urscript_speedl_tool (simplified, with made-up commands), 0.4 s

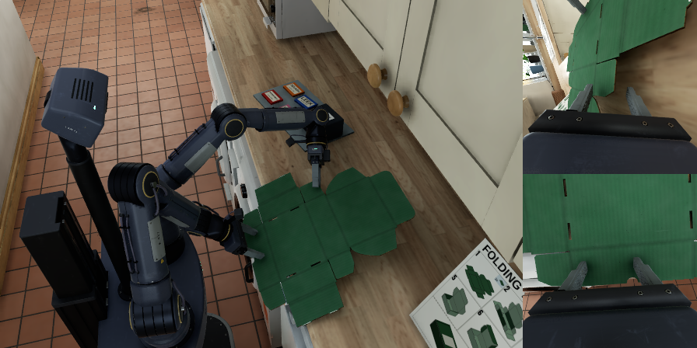R -69 1176 909, 70 70 16, 22 0 -98, 84. L 129 1103 1083, -4 60 -80, 16 79 59, 60. Base. Camera 1164, -3 69 72, 100 5 0

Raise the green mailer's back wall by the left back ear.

right: speedl(in_tool([0.000, 0.000, 0.000, 0.00, 0.00, 0.00]), a=5)
right: rq_move(61)
left: speedl(in_tool([-0.018, -0.039, 0.054, 0.19, 0.00, 0.09]), a=5)
left: rq_move(208)
set_base([0.000, 0.000, 0.000])
